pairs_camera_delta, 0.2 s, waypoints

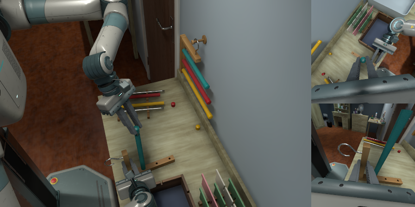R -110 237 1034, -30 -30 90, 93 -30 21, 19. L -70 84 907, 38 75 54, -52 66 -55, 20. Base. Camera 1029, -6 -67 -74

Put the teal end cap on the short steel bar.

R: position x=+0 y=+1 z=+1 rotation rx=-0.1 ry=+0.0 rz=+0.0 grip=-19 | L: position x=+1 y=+7 z=+7 grip=-20 | base forward=+0 left=+0 turn_left=+0.0
